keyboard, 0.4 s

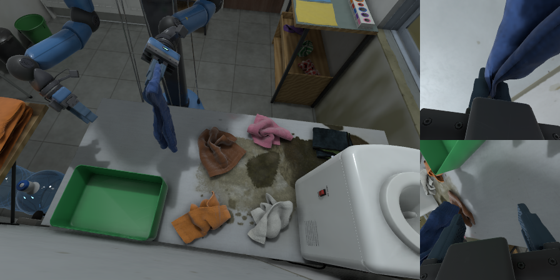R -429 605 395, 59 74 -32, -65 67 36, 80. L -144 391 373, -12 0 -99, 82 56 -10, 9. Base. Camera 1540, 2 89 46, 100 -2 0

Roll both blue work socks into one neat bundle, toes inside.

L> d7 f7 k1 q3 l17 x3
